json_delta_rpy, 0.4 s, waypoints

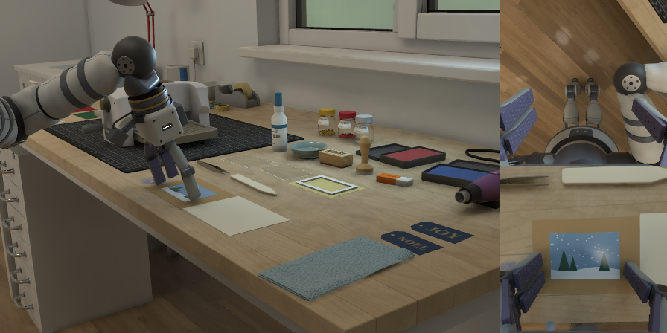R 369 -423 16, 22 -18 -96, -74 -67 -4, 104. L 344 -10 276, 0 0 -100, 0 -100 0, 120. Camera -611 -758 324, 94 20 -26, 20 -98 -4

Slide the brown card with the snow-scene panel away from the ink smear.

{"right": {"position": {"x": -3.4, "y": 19.1, "z": -1.9}, "rotation": {"roll": -4.1, "pitch": -3.2, "yaw": -4.5}}, "left": {"position": {"x": -0.2, "y": 0.2, "z": 0.1}}}
